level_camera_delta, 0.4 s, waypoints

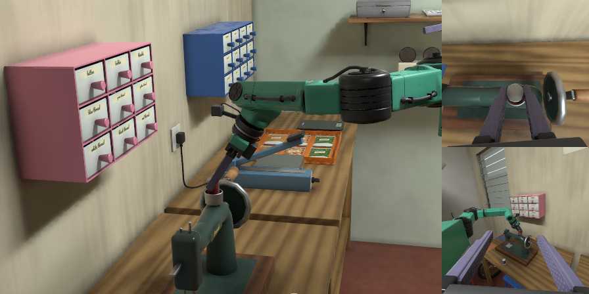R 569 159 1525, -90 7 -43, -41 21 89, 80. L -36 466 1251, -54 84 10, 18 0 98, 28. Camera 752, -1 29 96, 100 4 0

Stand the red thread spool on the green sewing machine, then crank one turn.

R500500501 L500504500500500500491
